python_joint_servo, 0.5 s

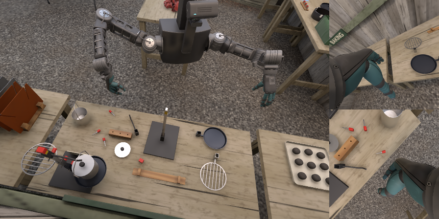R joints 51 125 -57 123 -57 72 -80, 315 -462 178, 20 77 -61, -8 -61 -79, 19, tips 15 23 124, 16 71 125, 6 44 74, -10 40 66. L joints 81 59 -46 104 69 -97 35, 556 325 328, 0 0 -100, -100 0 0, 96, tips 15 12 123, 21 -106 124, 4 -106 125, -13 -107 122. Torso joints 150. Base. Camera 1033 -349 1063, -52 14 -84, 16 99 7
right.servo_j([0.889, 2.180, -0.992, 2.141, -1.002, 1.254, -1.401])
right.gripper.move(0.019)
right.move_thumb(0.015, 0.023, 0.124)
right.move_index(0.016, 0.071, 0.125)
right.move_middle(0.006, 0.044, 0.074)
right.move_ring(-0.010, 0.040, 0.066)
left.servo_j([1.410, 1.028, -0.805, 1.808, 1.206, -1.693, 0.604])
left.gripper.move(0.096)
left.move_thumb(0.015, 0.012, 0.123)
left.move_index(0.021, -0.106, 0.124)
left.move_middle(0.004, -0.106, 0.125)
left.move_ring(-0.013, -0.107, 0.122)
torso.move(0.150)
base.move(0.000, 0.000, 0.000)

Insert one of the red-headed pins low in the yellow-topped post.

right.servo_j([0.866, 2.194, -1.011, 2.187, -1.278, 1.117, -1.567])
right.move_index(0.015, 0.071, 0.125)
right.move_middle(0.006, 0.044, 0.075)
